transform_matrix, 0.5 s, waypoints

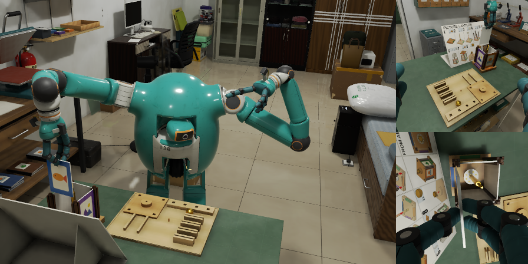R 544 -357 294, -7 3 -100, -91 40 8, 0, tips 0 -9 145, 12 6 146, -12 7 146. L 280 247 413, 59 -75 -29, -78 -62 2, 126, tips 0 75 145, 12 -74 147, -12 -74 147. Base. Camera 1618 30 873, -91 4 -40, 2 100 4
right matrix: -0.398 -0.914 -0.073 0.544 -0.917 0.397 0.026 -0.357 0.006 0.077 -0.997 0.294; gripper: 0.000; thumb: 0.000 -0.009 0.145; index: 0.012 0.006 0.146; middle: -0.012 0.007 0.146
left matrix: 0.198 -0.784 0.589 0.280 -0.212 -0.621 -0.755 0.247 0.957 0.025 -0.289 0.413; gripper: 0.126; thumb: 0.000 0.075 0.145; index: 0.012 -0.074 0.147; middle: -0.012 -0.074 0.147
base: 0.000 0.000 0.000

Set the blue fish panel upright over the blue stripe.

right matrix: -0.428 -0.901 -0.072 0.543 -0.904 0.428 0.028 -0.357 0.006 0.077 -0.997 0.283; thumb: 0.000 0.000 0.141; index: 0.012 -0.001 0.143; middle: -0.012 0.002 0.144
